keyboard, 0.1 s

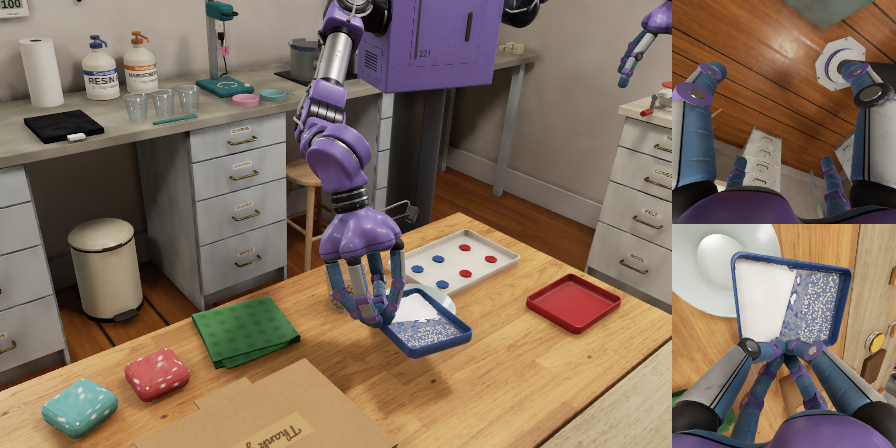R 89 588 789, 27 89 -36, -30 -28 -91, 2, tips 0 -9 178, 8 2 180, -3 13 177, -13 2 176. L 805 348 1464, 0 100 0, -92 0 -38, 195, tips 0 110 179, 110 0 179, 0 -110 179, -110 0 179. Camera 687, 1 47 88, 100 -3 0

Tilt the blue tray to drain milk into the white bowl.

R> x2
